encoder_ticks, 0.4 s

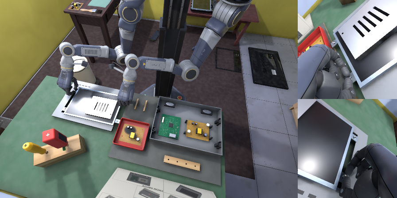R joints 91 20 -26 95 36 -86 -44, 312 -549 860, 0 0 -100, 97 -25 0, 0, tips 18 36 106, 19 54 108, 6 44 65, -10 42 58, -21 41 52. L joints -48 40 -33 69 -12 -86 63, 360 -245 860, -1 -1 -100, -97 25 0, 0, tips 18 -35 106, 19 -54 109, 6 -44 68, -10 -42 60, -22 -40 54. Torso joints 601. Base. Camera 760 -86 1576, -52 -3 -86, -8 100 1
3078,2275,1755,3125,2456,1067,1549,0,18,36,106,19,54,108,6,44,65,-10,42,58,-21,41,52,1503,2498,1672,2837,1911,1070,2761,0,18,-35,106,19,-54,109,6,-44,68,-10,-42,60,-22,-40,54,601,0,0,2048

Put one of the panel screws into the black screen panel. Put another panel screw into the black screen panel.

3080,2272,1757,3123,2460,1070,1544,0,18,38,106,20,50,106,6,44,67,-10,42,59,-21,41,54,1504,2497,1672,2837,1911,1071,2761,0,18,-39,104,20,-50,107,6,-44,68,-10,-42,60,-21,-40,54,601,0,0,2048
